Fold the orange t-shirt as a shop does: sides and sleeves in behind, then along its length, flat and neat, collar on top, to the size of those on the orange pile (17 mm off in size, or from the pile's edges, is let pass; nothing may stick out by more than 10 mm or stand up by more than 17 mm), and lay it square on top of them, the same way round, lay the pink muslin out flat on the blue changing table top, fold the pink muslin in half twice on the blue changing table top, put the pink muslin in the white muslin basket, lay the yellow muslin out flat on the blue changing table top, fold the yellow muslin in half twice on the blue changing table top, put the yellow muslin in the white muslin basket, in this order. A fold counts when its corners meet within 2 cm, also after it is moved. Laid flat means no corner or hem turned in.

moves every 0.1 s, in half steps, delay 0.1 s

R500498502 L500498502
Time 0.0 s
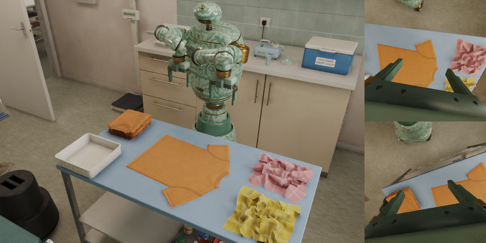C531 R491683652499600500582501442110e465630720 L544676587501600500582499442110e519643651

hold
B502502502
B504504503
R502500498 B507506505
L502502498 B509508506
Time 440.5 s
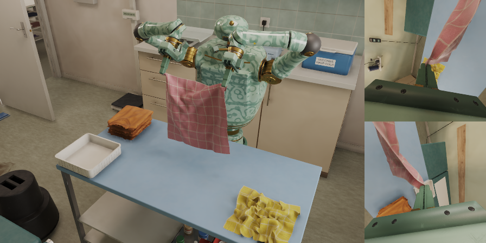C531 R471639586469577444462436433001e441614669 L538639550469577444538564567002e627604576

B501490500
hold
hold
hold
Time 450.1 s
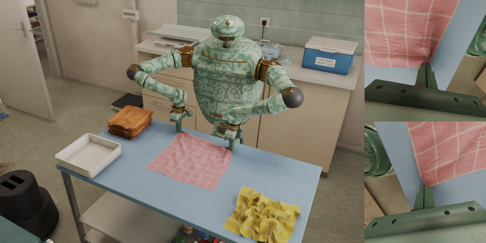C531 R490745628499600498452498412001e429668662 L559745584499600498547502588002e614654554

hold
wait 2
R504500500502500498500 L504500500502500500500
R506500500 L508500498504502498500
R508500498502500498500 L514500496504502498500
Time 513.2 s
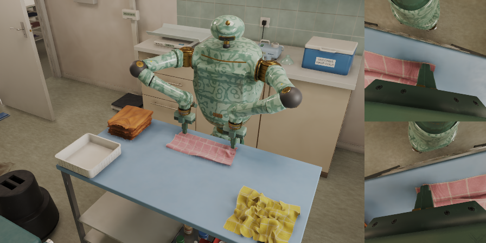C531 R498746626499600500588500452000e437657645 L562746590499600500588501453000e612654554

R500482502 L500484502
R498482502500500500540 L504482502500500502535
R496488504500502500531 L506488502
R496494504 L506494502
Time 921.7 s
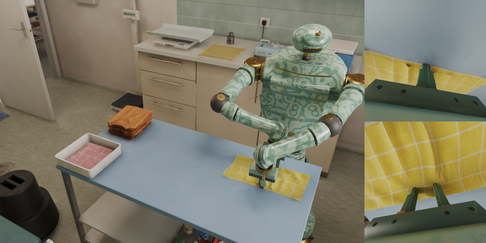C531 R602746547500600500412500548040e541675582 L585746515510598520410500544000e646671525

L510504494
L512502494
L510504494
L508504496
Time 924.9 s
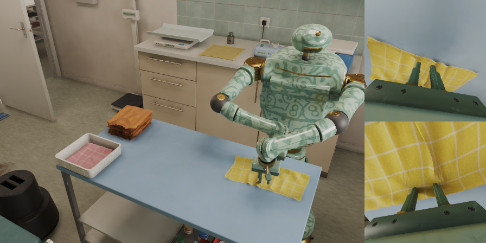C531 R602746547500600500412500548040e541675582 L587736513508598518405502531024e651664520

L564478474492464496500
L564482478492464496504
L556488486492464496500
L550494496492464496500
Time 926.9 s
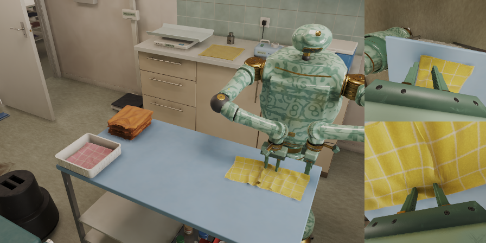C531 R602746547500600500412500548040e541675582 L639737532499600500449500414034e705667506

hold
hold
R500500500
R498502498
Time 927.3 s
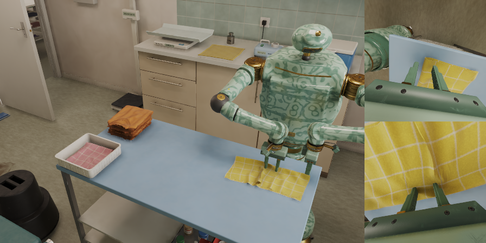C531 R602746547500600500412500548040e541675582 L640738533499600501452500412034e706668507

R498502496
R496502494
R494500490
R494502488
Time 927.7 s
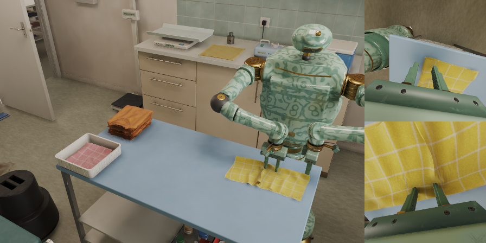C531 R601746546500600500412500548040e541675582 L640738533499600501452500412034e706668507

R494502488
R494502490
R494502488
R494500488
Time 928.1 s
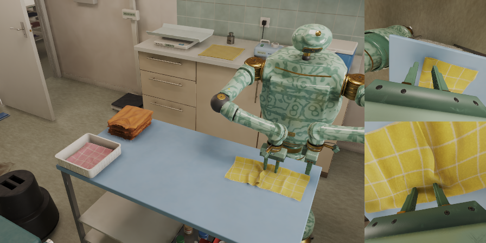C531 R600746544500600500412500548040e541675582 L640738533499600501452500412034e706668507

R494500488
R494502490
R496502494
R496502496
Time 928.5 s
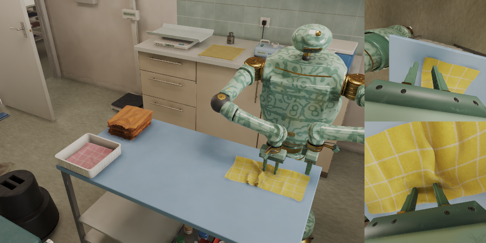C531 R599746542500600500412500548040e541675582 L640738533499600501452500412034e706668507

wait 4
R500500500
hold
R500490502498496500500
R500464508498490500500
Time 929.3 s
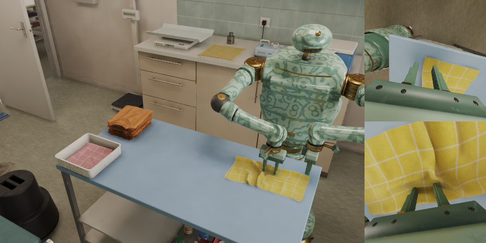C531 R599746541500600500412500547040e541674582 L640738533499600501452500412034e706668507

R496446514500482500500 L500500502
R488446522500474500500
R480458528500468500500 L502502502
R478478526500464500500
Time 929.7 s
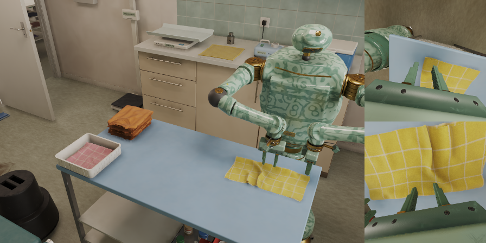C531 R597736545500600499406500533040e538668583 L640738533499600501452500412034e706668507

R478492524502464500500
R478498522500464500500 L500502500
R478498522500466500500 L500502502
R476498522500466500500 L502502502
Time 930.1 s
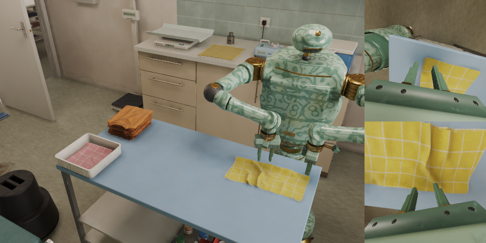C531 R592734550500600499400500507040e533664587 L640739533499600501452500412034e706669507

R476498522500466500500
R478498522500464500500 L502502502500498498500
R478498522500464502497
R476498520500464502500 L500502502
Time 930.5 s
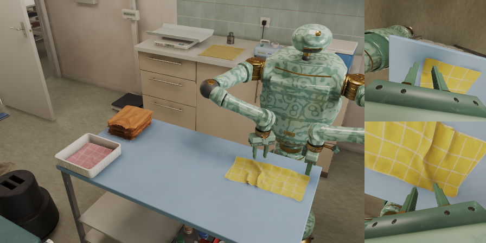C531 R587734554500600499402500481040e528661592 L640739533500600501453501412034e706669507

R476498522500466500500
R476498522500466500500 L502502502
R476498522500464500500 L502502502498500500500
R476500522502464500500 L502502502
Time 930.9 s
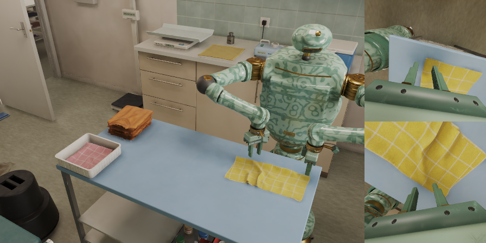C531 R582734558500600499410500456037e524658597 L640740533500600501453501412034e706669507

R476498520500466500500
R476498520500466500500
R476500522500464500500 L502502502
R476502522500464502500
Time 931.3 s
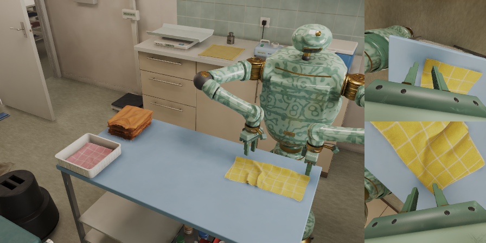C531 R576734563501600499427500432037e520655604 L641740534500600500453500412034e706669507

R476506522500466502500
R476514520500466500500
R474522520500466500500 L500500502
R474528520500464500500 L500502502
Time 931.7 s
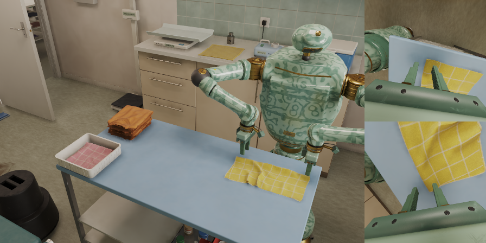C531 R571736567500600499444500417037e518654608 L641740534500600500453500412034e706670507

R478526516500470500500
R488514510500484500500
hold
hold
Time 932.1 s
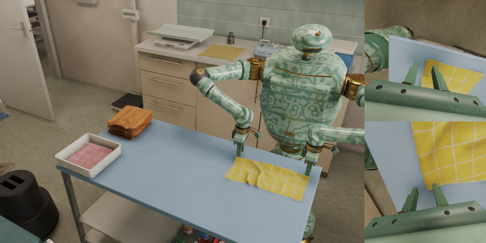C531 R567740570500600499459500409037e516655612 L641741534500600500453500412034e706670507

R498508500500496502500 L502508500
R496516502500492502500 L502516500498500502500
R498518502500492502500 L502516498
R498516500 L502512500
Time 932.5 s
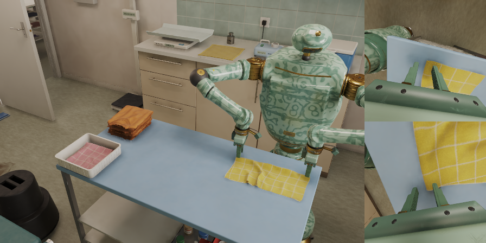C531 R567742570500600499463499407037e517655612 L641743534500600499453499412034e706671507

R500512500 L500510500
R500508500 L500508502
R500504500 L500504502
L500502502
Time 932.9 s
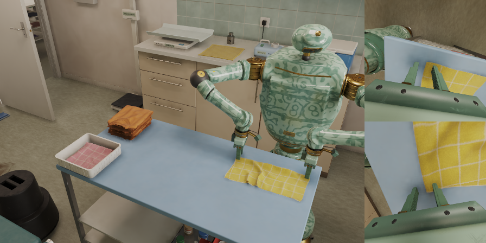C531 R567745570499600500464499407037e517657611 L641745534499600499453499412034e706672507

hold
R500500502
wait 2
L502500500
R502500500
R502502500 L500502500
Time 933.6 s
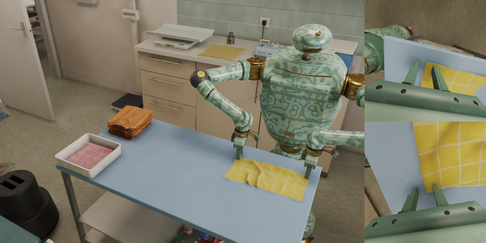C531 R567745570499600499464499407037e517657611 L641745534499600499453499412034e706673507

R500504500 L500504500
R500504500 L500504500
R500504502 L500504502
R500504502 L500504502
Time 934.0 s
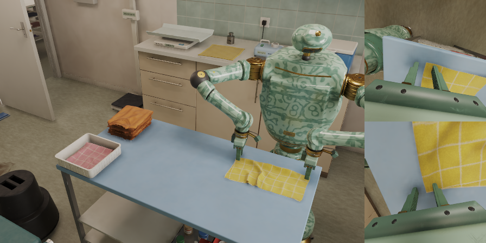C531 R567746570499600499464499407037e517658611 L641746534499600499453499412034e706673507

L500506500
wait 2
R500504500
R498504496 L500504498
R498504494500500500493 L498504496502500500494
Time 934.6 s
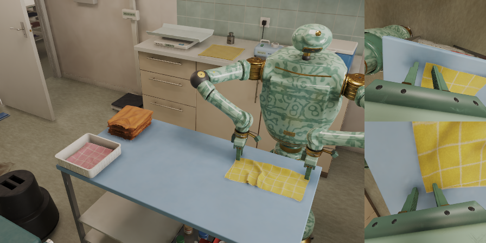C531 R567746570499600499464499407037e517658611 L641746534499600499453498412034e706673508

R496504492 L496504494
R496502490502500500488 L498504494500500498494
R496502492 L496504494
R496504492500500500494 L496504494500500500495
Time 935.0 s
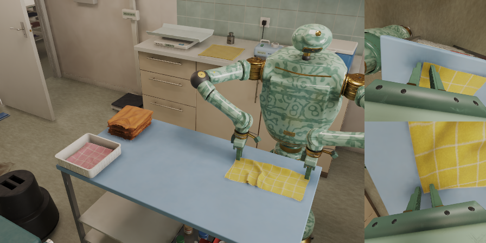C531 R566746568499600499464499407023e517658610 L640746532500600499453499412022e706673507

R496504492 L496502492
R496502492500500500495 L498504494502500500495
R496502492 L496504494
R498504494
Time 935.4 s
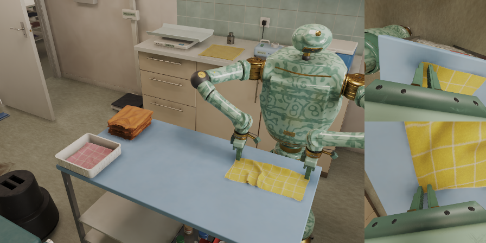C531 R566746567499600499464499407011e517658610 L640746531500600499453499412012e705673507

L498504496
hold
hold
R500504500500500498507 L500504498498502500507
R502504504 L502504502
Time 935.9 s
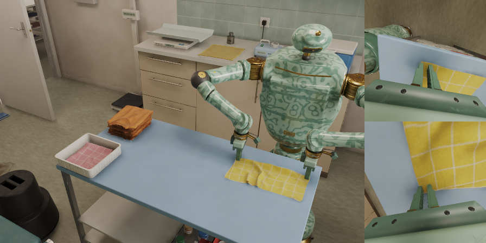C531 R566746566499600499464499407011e518658609 L640746531500600499453499412012e705673507

R502504506498500498505 L502504504498500502505
R502504508498500500500 L502506506
R502504506498500502500 L502504504498500502500
R502506504498500502500 L502506504496502502500
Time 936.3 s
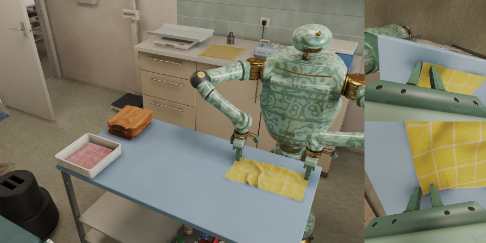C531 R566746567500600498464498407024e517658611 L640746532499600498453497412024e706673507

R502506504498500500500
hold
L502504502
hold
hold
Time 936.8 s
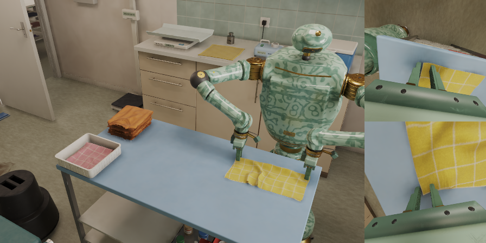C531 R566746567499600496464496407024e517658611 L640746532498600496452495412024e706673507

R500504502500500500495 L502504502500498500496
R500504500 L500506500
R498504500500502502493 L500506498500498500495
R498506498 L500506498
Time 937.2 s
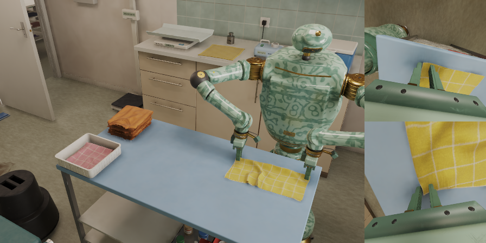C531 R566746567498600495464495407015e517658611 L640746531497600495453494412015e706673508

R498506498498500500495 L500506498500500500496
R498504496498500500500 L498506496498500500500
hold
R498506498
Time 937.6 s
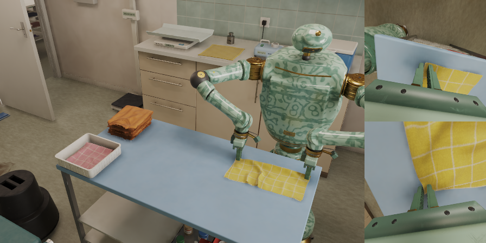C531 R566746566498600494463493407010e517658611 L639746531497600494453493412011e706673508

R498506498500500500500
hold
R498506500500500500504
hold
R498506498500500500497
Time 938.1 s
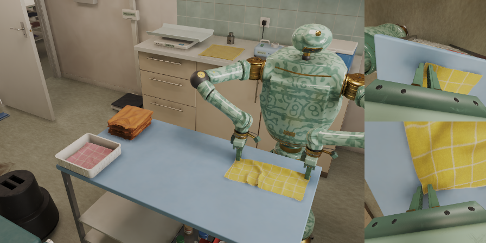C531 R566746566498600494463493407014e517658611 L639746531497600494453493412011e706673508

hold
hold
hold
R500506500500500500497 L500504498500500500497
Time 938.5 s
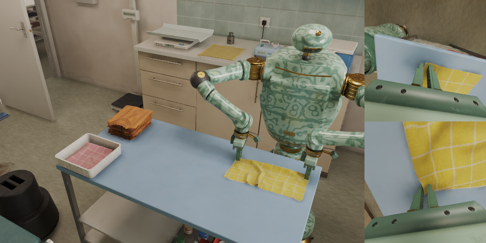C531 R565746566498600493464493407011e517658611 L639746531497600494453493412011e706673507

R498504498 L498504496
R498504498502500500497 L498504496500500500497
R498504496 L498504494
hold
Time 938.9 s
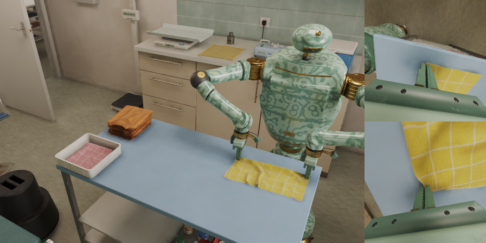C531 R565746566497600494464493407002e517658611 L639746531497600494453493412002e706673507

R498504496 L498504496
R498504498500500500497 L498504498500500500497
hold
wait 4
R500492498498502500500 L498494498
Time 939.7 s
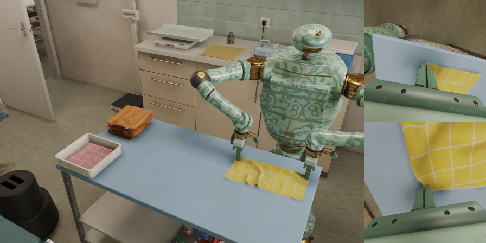C531 R565746566498600494464494407002e517658611 L639746530497600494453493412002e706673507

R498480500498504500500 L498482496
R498470500500506502500 L498470496
R500464500500506502500 L500464498500502500500
R500460500500504500500 L498460496
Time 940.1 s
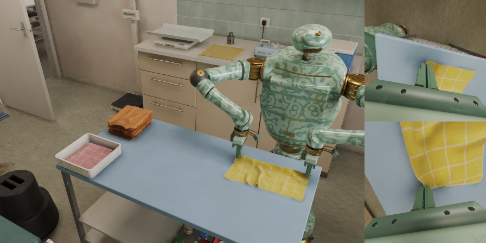C531 R565741565497600493461492408002e517656612 L639742529497600494453493412002e706671507

R498456500500504500500 L496456494
R498454498500506500500 L496454492
R498450498500506500500 L496450490
R498448498500506498500 L496448492
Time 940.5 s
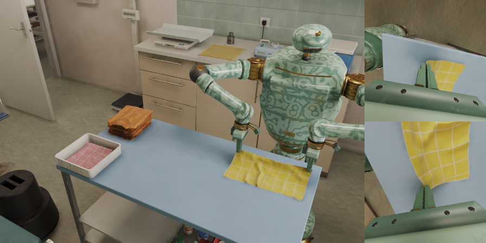C531 R564732565496600493457492410002e516651614 L638732528497600494452493412002e706666506

R498446498500506498500 L496446494
R500444500 L498444496
R502442502500502500500 L500444500
R502444506502502500500 L502444502e502464500
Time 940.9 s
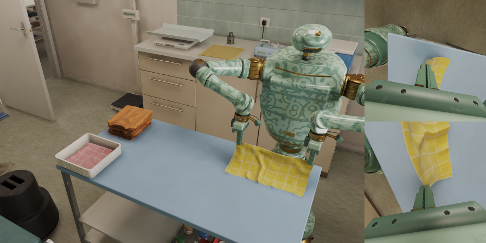C531 R564720565497600493454492411002e516645617 L637721526497600494452493412002e707660506

R502444506 L502444502e504462500
R504446508500502500500 L502444504
R506450510 L502450504
R506456512 L504454506
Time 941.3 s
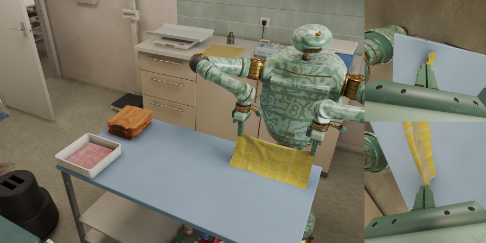C531 R565708566497600493453493412002e516639620 L637709527497600494452493412002e707652506

R506458512 L504458508
R508462514 L508462512
R510468516 L510468516
R510474518 L510474518
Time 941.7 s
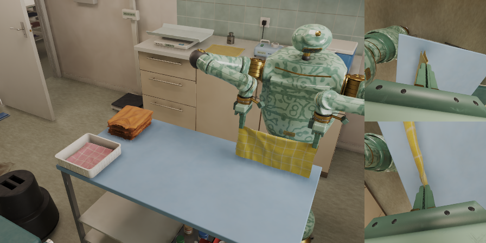C531 R566700569497600493453492412002e516635622 L639700529497600494452493412002e708647506

R508480516 L508478516
R504488510 L506488512
hold
hold
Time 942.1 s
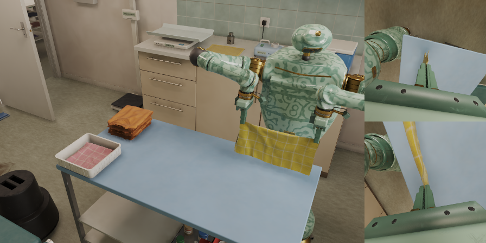C531 R567696571497600493453492412002e516633624 L640697532497600494452493412002e708645507

hold
L500498500
R502498502500502500500
hold
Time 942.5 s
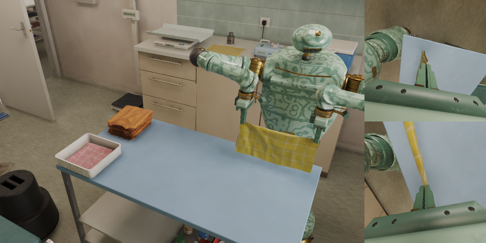C531 R567696571497600493453493412002e516633624 L640696532497600494452493412002e708645507

hold
R500500500
R500502500 L500502500
R498508498502500500500e502496496 L500508498502500500500
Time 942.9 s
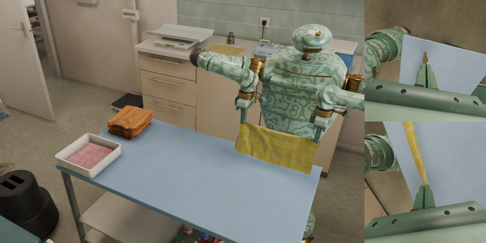C531 R567696571497600493452493412002e516633624 L640696532497600494452493412002e708645507

R498514494 L498516496
R496520492502500500500 L496520494502500500500
R496522492502500498500 L496522492502500498500
R494524490504500498500 L494524490504500498500
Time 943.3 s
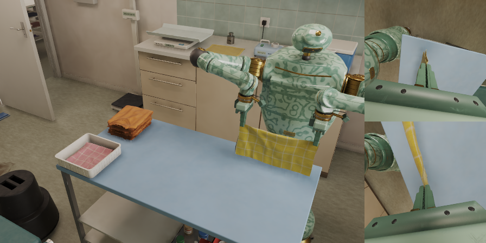C531 R567700570497600495452494412002e517633623 L640700530497600495452495412002e708647507

R494524488 L492524490
R494526486502500500500 L492526488502500500500
R492526484 L492526486
R490528484502502498500 L490528482502500500500
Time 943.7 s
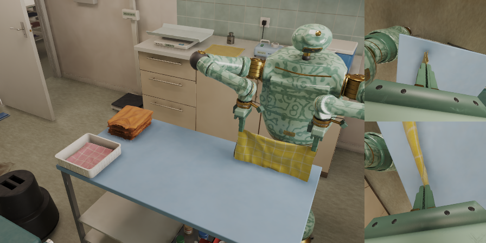C531 R565705567498600497452497412002e517636620 L638706528498600498452497412002e707650506

R488526480 L490526480
R488528478 L488528478502500498500
R486528476502500500500 L488528476
R486530474 L486528474502500500500
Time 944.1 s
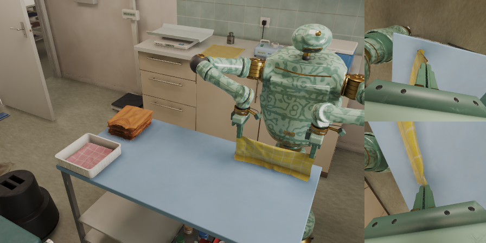C531 R563712563499600498452498412002e517639617 L635712523499600499452499412002e706653506

R486530474502500498500 L486530474
R486528474 L486530474502500500500
R484530474502500498500 L486530474502500498500
R484530472 L484530474502500498500
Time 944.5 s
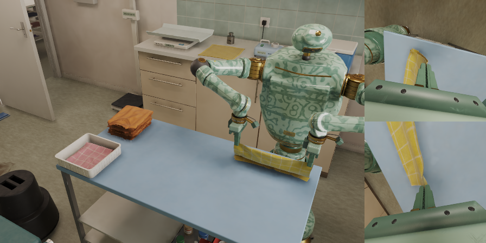C531 R560718557500600500452500412002e517643613 L632718517500600501452501412002e704657506

R484532472502500500500 L484530474
R486530474502500500500 L486532474502500500500
R486532474502500498500 L486532472502500500500
R484530472502500498500 L486530472502498498500
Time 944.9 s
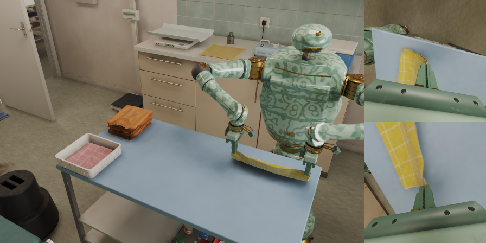C531 R556725551501600503452503412002e519647608 L629725512501600503452503412002e701660505

R484530472 L484528472502500498500
R484528474502500500500 L484528474502500500500
R486528474502500498500 L486528474502500500500
R486528474 L486526474
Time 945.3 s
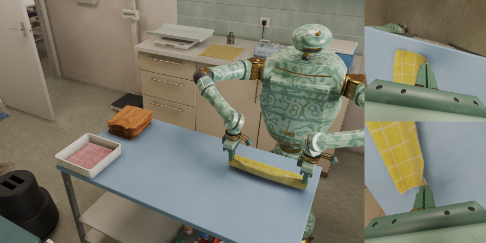C531 R553732545502600505452505412002e521651604 L626732506502600505453505412002e696664505

R486526474500500500500 L486526474502500500500
R486524474 L486526476
R486522474502500500500 L486522474
R486520476 L486520476500500500500
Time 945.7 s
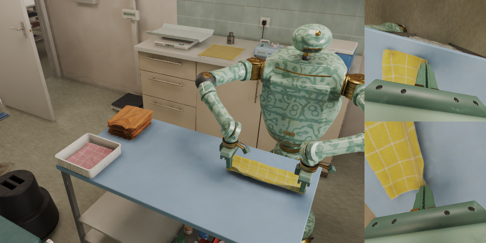C531 R550738539503600506452506412002e523655599 L623738500502600506453507412002e692667506

R486518478 L488520478
R488516480 L488516480
R488514480 L488514478
R490512480 L490512480500500500500
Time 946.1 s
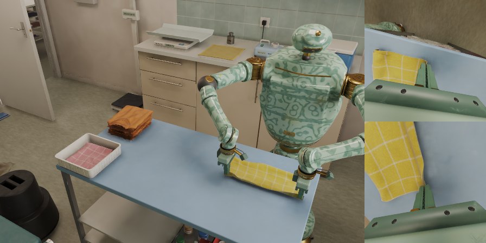C531 R547742534503600506452507412002e526658595 L620742495503600507453507412002e688669507

R490512480 L490510482
R490510482 L490508482
R492506486 L492508486
R496504492 L496504492
